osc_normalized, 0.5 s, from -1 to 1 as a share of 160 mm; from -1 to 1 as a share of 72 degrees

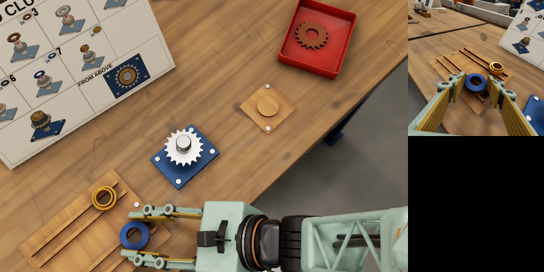R 921 235 44, 65 53 -54, 63 -77 0, 58. Camera 753 228 930, 25 -24 -94, -68 -74 1

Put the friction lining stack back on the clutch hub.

[0.081, -0.238, 0.462, -0.002, 0.002, -0.052, 0.45]
